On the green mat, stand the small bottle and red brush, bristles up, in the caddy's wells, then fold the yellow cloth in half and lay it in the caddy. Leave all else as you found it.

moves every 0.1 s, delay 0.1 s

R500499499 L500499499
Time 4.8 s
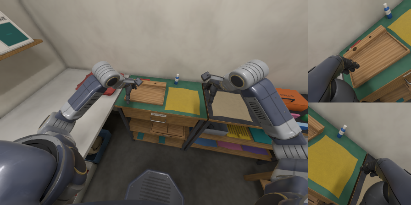C550 R570595341500600500519500598096t515488623i521606624m504606625r487607622l472604602e612586268 L468602350500600500481500402096t515512623i521394624m504394625r487393622l472396602e403593296

B503500500
B512500500
B524500500
B536500501
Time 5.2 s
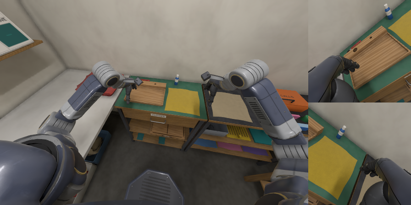C550 R570595342500600500519500598096t515488623i521606624m504606625r487607622l472604602e612586268 L468602351500600500481500402096t515512623i521394624m504394625r487393622l472396602e403593297

B544501501
B549501501
B550500500
B548500501
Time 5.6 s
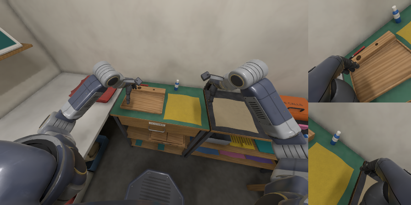C550 R570595341500600500519500598096t515488623i521606624m504606625r487607622l472604602e611586265 L468602350500600500481500402096t515512623i521394624m504394625r487393622l472396602e402593293

B544501501
B537501500
B527500500
B515500500
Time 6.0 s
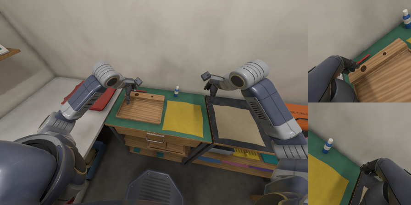C550 R570595340500600500519500598096t515488623i521606624m504606625r487607622l472604602e612586265 L468602349500600499481499402096t515512623i521394624m504394625r487393622l472396602e402593294

hold
hold
hold
hold
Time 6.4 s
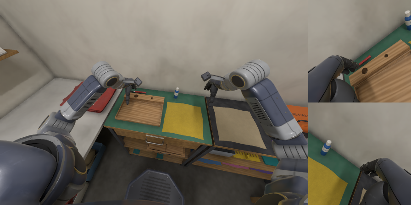C550 R570595341500600500519500598096t515488623i521606624m504606625r487607622l472604602e612586268 L468602350500600500481500402096t515512623i521394624m504394625r487393622l472396602e403593297

hold
hold
hold
hold
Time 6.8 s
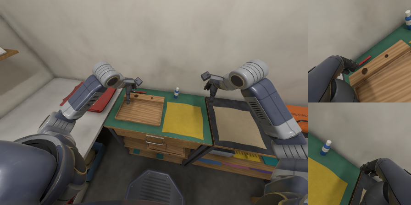C550 R570595341500600500519500598096t515488623i521606624m504606625r487607622l472604602e612586267 L468602350500600500481500402096t515512623i521394624m504394625r487393622l472396602e403593296

hold
hold
L508501504t500493501i500507501m500508500r500508500l500505503
L518502509t500489501i500512501m500512500r500512500l500509505
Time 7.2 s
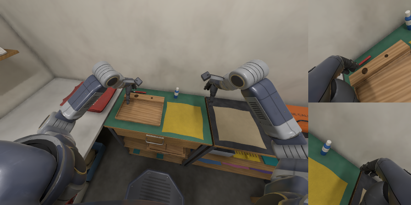C550 R570595341500600500519500598096t515488623i521606624m504606625r487607622l472604602e612586268 L468602350500600500482500402096t515512623i521395624m504394625r487393622l472396602e403593296

L528503515500498498500t500488501i500513501m500512500r500512500l500509504
L535504519500497497500t500488500i500511500m500512500r500512500l501510504
L540505521500496496500t500488500i500511500m500512500r500512500l501508503
L542506522500495495500t500487500i500511500m500512500r500512500l500511502e530497521
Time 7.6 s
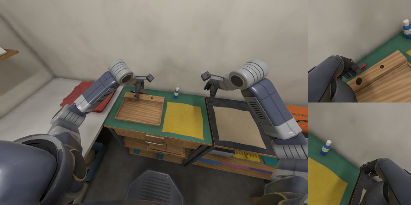C550 R570595341500600500519500598096t515488623i521606624m504606625r487607622l472604602e612586268 L482604358503600499484500401072t515497624i521411626m504410625r488409622l472408608e411591304

L542506523501495494500t500495500i500501500m500501500r500505500l500506501e531495519
L542506523501495494500t500486499i500506500m500503500r500505500l500506500e532495518
L542507523501495495500t500501500i500500499m500501500e534496516
L542507523501495495500t500490499i500508499m500505499e535495514
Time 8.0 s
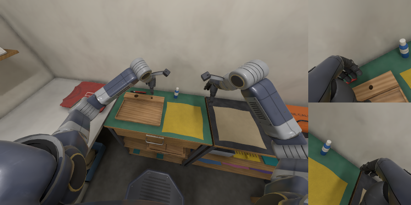C550 R570595341500600500519500598096t515488623i521606624m504606625r487607622l472604602e612586268 L501607368511599499492500400051t515484624i521418626m504416625r488419622l473417609e425589313

L542507523500495494500t500503500i500501500m500503500
L542508523500495494500t500493499i500504500
L542509522501495494500t500504500i500499500
L541510522501494494500i500499500
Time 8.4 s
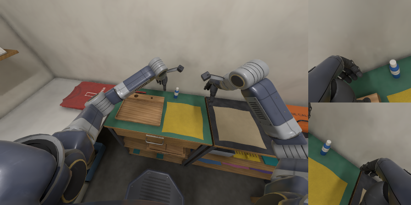C550 R570595341500600500519500598096t515488623i521606624m504606625r487607622l472604602e612586268 L520611378518598500499500400045t515481624i521422625m504420625r488420622l473418609e441587318

L537511520501494494500
L532511517501494494500e530494501
L523510512501496495500e522495500
L514509507
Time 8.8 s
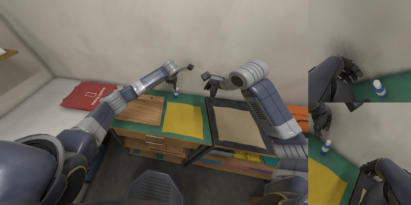C550 R570595341500600500519500598096t515488623i521606624m504606625r487607622l472604602e612586267 L536616386526597502507500400050t515485624i521421625m504420625r488420622l473418609e456584320

L505505503
hold
hold
L499499499
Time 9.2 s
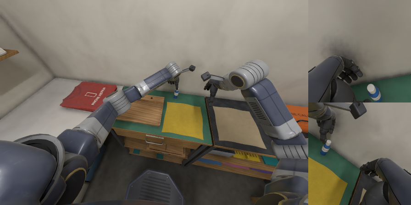C550 R570595341500600500519500598096t515488623i521606624m504606625r487607622l472604602e612586267 L539618388527596502508500400050t515485624i521421625m504420625r488420622l473418609e460584319

hold
L501504500
L503514500
L505522500
L506525500
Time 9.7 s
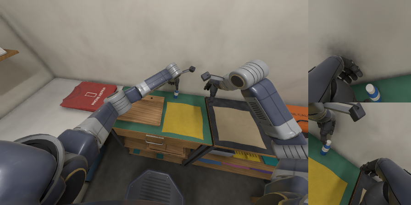C550 R570595341500600500519500598096t515488623i521606624m504606625r487607622l472604602e612586267 L539621388527596502508500400050t515485624i521421625m504420625r488420622l473418609e461585319

L505522500
L504517499
L502512499
L501508499
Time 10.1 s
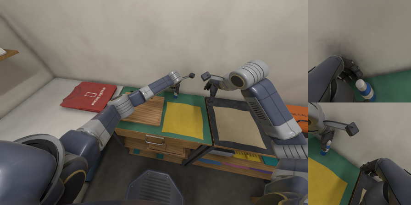C550 R570595341500600500519500598096t515488623i521606624m504606625r487607622l472604602e612586267 L542631389527596502508500400050t515485624i521421625m504420625r488420622l473418609e464588317

L501505499
hold
L499500499
hold
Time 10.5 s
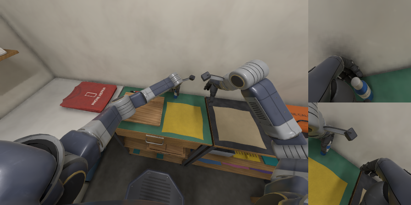C550 R570595341500600500519500598096t515488623i521606624m504606625r487607622l472604602e612586267 L543633389527596502508500400050t515485624i521421625m504420625r488420622l473418609e465589316

hold
hold
hold
L498498498
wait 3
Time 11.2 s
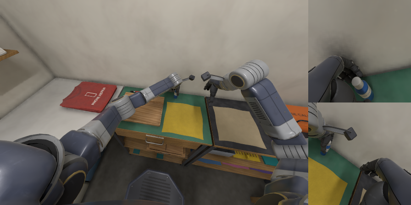C550 R570595341500600500519500598096t515488623i521606624m504606625r487607622l472604602e612586267 L543633389527596502508500400050t515485624i521421625m504420625r488420622l473418609e464589316

Lt500495500i500505500m500505500r500505500l500504500
hold
Li500505500m500505500r500505500l500504500
Lt500496500i500505500m500505500r500505500l500504500
Li500504500m500505500r500505500l500504500
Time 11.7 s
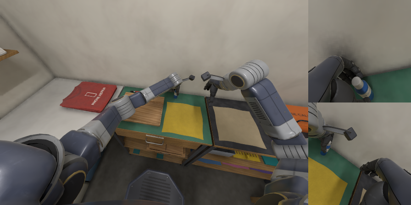C550 R570595341500600500519500598096t515488623i521606624m504606625r487607622l472604602e612586267 L543633388527596502508500400042t515481624i521425625m504425625r488424622l473422609e464589316

Lt500497500i500504500m500505500r500505500l500504500
Lt500497500i500504500m500505500r500505500l500504500
Lt500497500i500504500m500505500r500505500l500505500
Lt500497500i500504500m500505500r500505500l500505500
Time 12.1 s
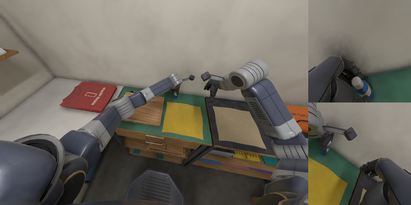C550 R570595341500600500519500598096t515488623i521606624m504606625r487607622l472604602e612586267 L543633388527596502508500400033t515478624i521430625m504430625r488430622l472426609e464589316

Lt500497500i500504500m500505500r500505500l500505500
Lt500496500i500504500m500505500r500505500l500505500
Lt499500500i501500500m500501500r500504500l500506500
Lt500490498i500504499m500502499r500503500
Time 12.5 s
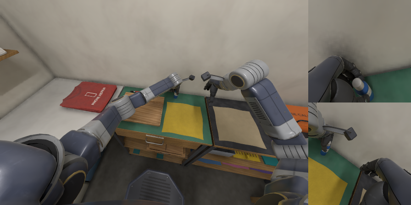C550 R570595341500600500519500598096t515488623i521606624m504606625r487607622l472604602e612586267 L543633389527596502508500400026t515476624i521434625m504436626r488437622l472433609e464589316

Lt502479494i499509497m500505497
Lt503472490i499514495m500508496
Lt503474491m500509496
L497494499i499516495m501511497r500501500l500502500
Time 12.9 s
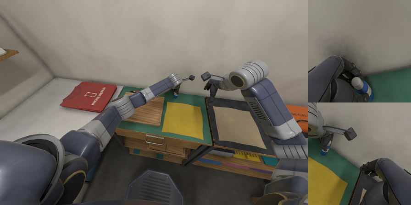C550 R570595341500600500519500598096t515488623i521606624m504606625r487607622l472604602e612586267 L543633388527596502508500400022t516472624i521435625m504435625r488440622l472438609e464589316

L493486498t502476492i499517495m501511496
L484477498500502500500e483495505
L472473498500506500500e470496506
L460474497500509500500
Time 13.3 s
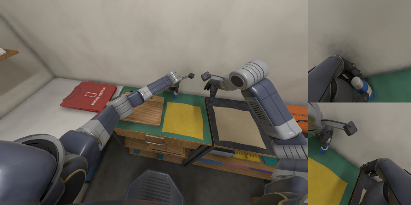C550 R570595341500600500519500598096t515488623i521606624m504606625r487607622l472604602e612586267 L539628388527596502507500400022t516472624i521435625m504436626r488441622l472440609e460588317

L451478496500510499500
L447482496500510500500
L446486495499510500500e456506491
L446489495499510500500e457504489
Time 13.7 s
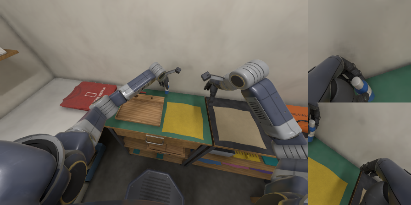C550 R570595341500600500519500598096t515488623i521606624m504606625r487607622l472604602e612586267 L520619387527596499493501400022t516472624i521435626m504436626r488441622l472440609e442591316

L445492496500510500500e461505486
L445494496500510500500e465506484
L445496495499510500500e468505483
L446498495499510500500e471504483
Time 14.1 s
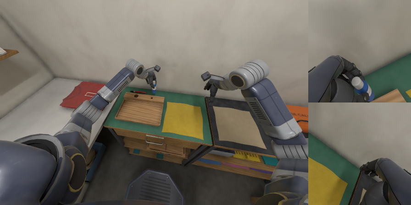C550 R570595341500600500519500598096t515488623i521606624m504606625r487607622l472604602e612586267 L497615385527596495478501402022t516472624i521435626m504436626r488441622l472440609e424593310

L446499496500511500500e474503483
L451502496500511500500e480502485
L459504496500510500500e486502488
L472508497500507500500e492502492
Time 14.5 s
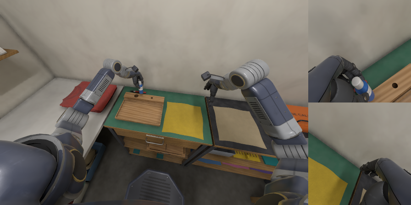C550 R570595341500600500519500598096t515488623i521606624m504606625r487607622l472604602e612586268 L474615384526596490463501407022t516472624i521435626m504436626r488441622l472440609e412595302

L486511498
L496509499
L499505499500500501500
hold
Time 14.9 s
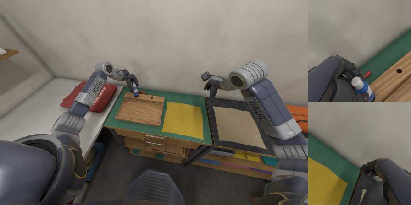C550 R570595341500600500519500598096t515488623i521606624m504606625r487607622l472604602e612586267 L466619383526596489457501410022t516472624i521435626m504436626r488441622l472440609e410597299

Lt501475492
hold
hold
hold
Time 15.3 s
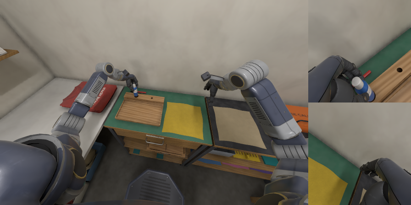C550 R570595341500600500519500598096t515488623i521606624m504606625r487607622l472604602e612586267 L466620383525596488457500410022t516472624i521435626m504436626r488441622l472440609e410597299

hold
L501499499
L502499499
hold
hold
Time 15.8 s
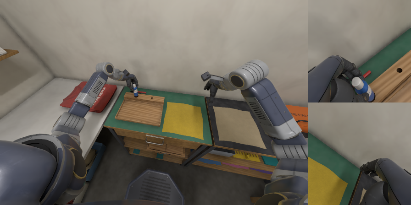C550 R570595341500600500519500598096t515488623i521606624m504606625r487607622l472604602e612586267 L466620383525596488457500410022t516472624i521435625m504436626r488441622l472440609e410597299

hold
L500501499
L499503499
L499504499
L500504499501500500500
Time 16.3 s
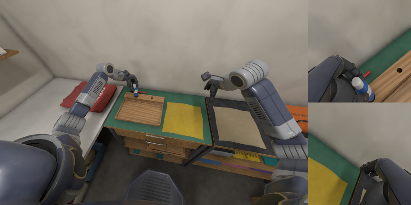C550 R570595341500600500519500598096t515488623i521606624m504606625r487607622l472604602e612586267 L466620383525596489457500410022t516472624i521435625m504436626r488441622l472440609e410598299

L500505499
L500505499
L500504499
L500504499
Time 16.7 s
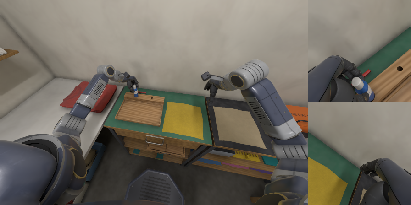C550 R570595341500600500519500598096t515488623i521606624m504606625r487607622l472604602e612586267 L466623383525596489457501410022t516472624i521435625m504436626r488441622l472440609e411599298

L500505499
L500505499
L500505499
L500505499
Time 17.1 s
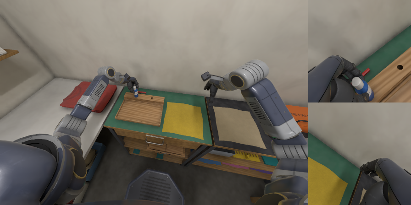C550 R570595341500600500519500598096t515488623i521606624m504606625r487607622l472604602e612586267 L466625383525596489457501410022t516472624i521435625m504436626r488441622l472440609e411600298

L500504498
L500504499
L500504499
L500505499
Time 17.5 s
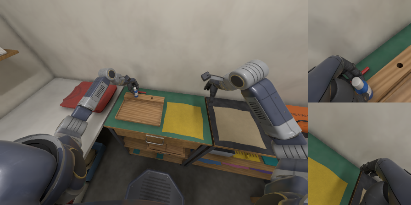C550 R570595341500600500519500598096t515488623i521606624m504606625r487607622l472604602e612586267 L466628383525596489457501410022t516472624i521435625m504436626r488441622l472440609e411601297

L500505499
L500505499
L500505499
L500504499
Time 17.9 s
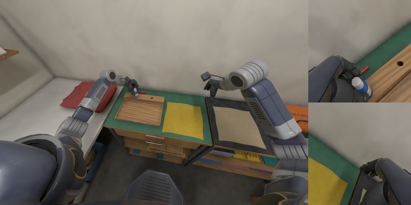C550 R570595341500600500519500598096t515488623i521606624m504606625r487607622l472604602e612586267 L466630383525596489457501410022t516472624i521435625m504436626r488441622l472440609e412602296

hold
Lt500475491
hold
L500500499
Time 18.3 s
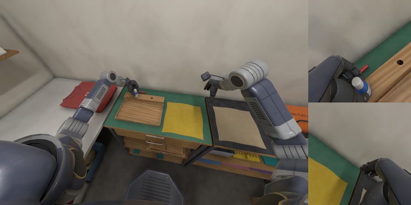C550 R570595341500600500519500598096t515488623i521606624m504606625r487607622l472604602e612586268 L466631383525596489457501410022t515472624i521435625m504436626r488441622l472440609e412603296

Lt500482495i499512496m501507497
Lt500495499i500503499m500502499
Lt500501500i500499500m500499500r500499500l500499500
Lt500502500i500498500m500498500r500497500l500497500
Lt500503500i500497500m500497500r500496500l500496500
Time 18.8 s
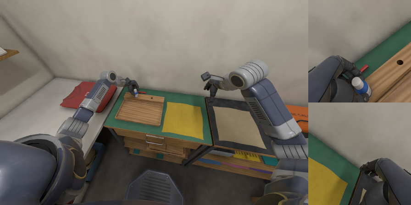C550 R570595341500600500519500598096t515488623i521606624m504606625r487607622l472604602e612586268 L466631383525596489457501410024t515474624i521434626m504435626r488441622l472440609e412603296

Lt500504500i500496500m500495500r500494500l500494500
Lt500510500i500489500m500488500r500488500l500486500
Lt500508500i500491500m500490500
Lr500490500l500488500
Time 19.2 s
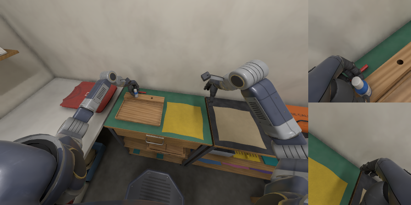C550 R570595341500600500519500598096t515488623i521606624m504606625r487607622l472604602e612586267 L466632383525596489457501410035t515479624i521428626m504429626r488434622l472432610e412603296

Lm500499499r500493500
hold
Li500501500
L499497499
